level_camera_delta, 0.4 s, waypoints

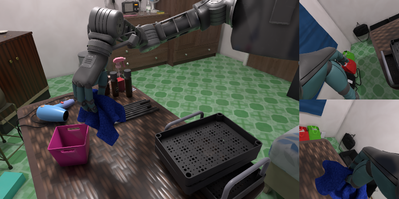R -146 290 442, 1 100 -1, -44 -1 -90, 2, tips 16 42 122, 17 60 126, 4 59 126, -13 52 122. L 420 224 328, 0 100 0, 57 0 82, 96, tips 15 12 123, 21 -106 124, 4 -106 125, -13 -107 122. Base. Camera 531, -1 52 85, 100 1 0

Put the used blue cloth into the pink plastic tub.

R442498496499513501498t504527486i504477490m501488494r500500499 L500500500500500500500 B500500500
